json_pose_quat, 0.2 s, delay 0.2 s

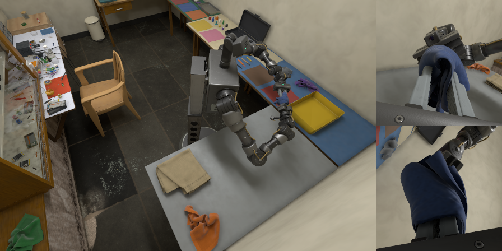R 507 -54 1076, 11 99 1, -77 8 64, 4. L 512 -17 1078, -11 -99 0, -99 11 0, 22. Base. Camera -115 -977 2038, -3 56 -83, 100 7 1
{"right": {"position": [0.507, -0.054, 1.076], "rotation": [0.338, -0.262, 0.653, 0.625], "gripper": 0.004}, "left": {"position": [0.512, -0.017, 1.078], "rotation": [0.527, 0.471, -0.528, 0.470], "gripper": 0.022}, "base": [0.000, 0.000, 0.000]}

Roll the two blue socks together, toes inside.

{"right": {"position": [0.507, -0.053, 1.076], "rotation": [0.338, -0.261, 0.653, 0.626]}, "left": {"position": [0.511, -0.019, 1.077], "rotation": [0.529, 0.470, -0.530, 0.467], "gripper": 0.016}}
